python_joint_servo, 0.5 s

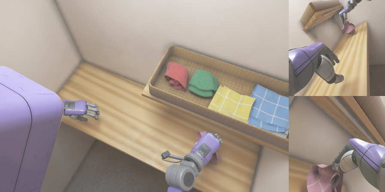R joints 11 25 -9 119 -25 -53 50, 500 -285 956, 54 -19 -82, 77 -28 57, 0, tips 14 38 125, 20 50 126, 4 49 126, -13 47 121. L joints 9 40 -1 108 84 -59 -56, 396 200 901, 18 -29 -94, -50 80 -34, 39, tips 14 -20 125, 21 -74 126, 3 -75 125, -13 -75 122. Torso joints 505. Base. Camera 183 -213 1748, 42 26 -87, 44 -90 -5
right.servo_j([0.193, 0.431, -0.162, 2.069, -0.434, -0.933, 0.873])
right.gripper.move(0.000)
right.move_thumb(0.014, 0.038, 0.125)
right.move_index(0.020, 0.050, 0.126)
right.move_middle(0.004, 0.049, 0.126)
right.move_ring(-0.013, 0.047, 0.121)
left.servo_j([0.157, 0.690, -0.018, 1.887, 1.463, -1.033, -0.974])
left.gripper.move(0.039)
left.move_thumb(0.014, -0.020, 0.125)
left.move_index(0.021, -0.074, 0.126)
left.move_middle(0.003, -0.075, 0.125)
left.move_ring(-0.013, -0.075, 0.122)
torso.move(0.505)
base.move(0.000, 0.000, 0.000)

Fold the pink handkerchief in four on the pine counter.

right.servo_j([0.164, 0.459, -0.190, 2.228, -0.281, -1.032, 0.850])
right.move_thumb(0.016, 0.052, 0.121)
right.move_index(0.020, 0.041, 0.123)
right.move_middle(0.004, 0.043, 0.124)
left.servo_j([0.158, 0.689, -0.020, 1.885, 1.463, -1.033, -0.974])
left.move_thumb(0.015, -0.020, 0.125)
left.move_middle(0.004, -0.075, 0.125)
